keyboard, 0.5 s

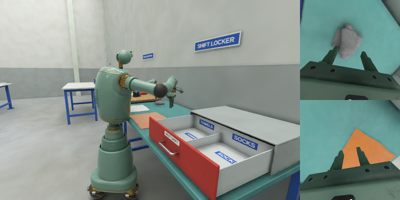R 186 303 1195, 0 100 0, -37 0 -93, 40. L 106 354 1849, 28 93 -24, 56 -36 -75, 70. Base. Camera 1265, 0 21 98, 100 -1 0

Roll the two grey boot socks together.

L> d12 r6 s17 i17 q2 j8
